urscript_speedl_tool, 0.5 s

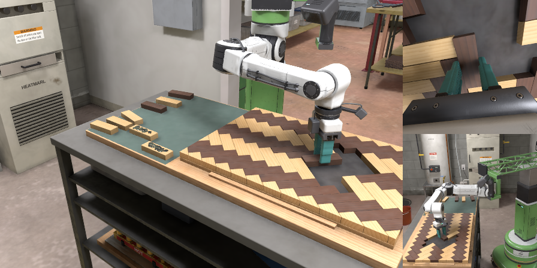R 334 548 939, 1 100 0, 10 -1 -99, 34. Base. Camera 618, -1 45 89, 100 2 0

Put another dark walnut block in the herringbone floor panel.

speedl(in_tool([-0.001, -0.001, 0.003, 0.00, 0.00, 0.00]), a=5)
rq_move(129)
set_base([0.000, 0.000, 0.000])
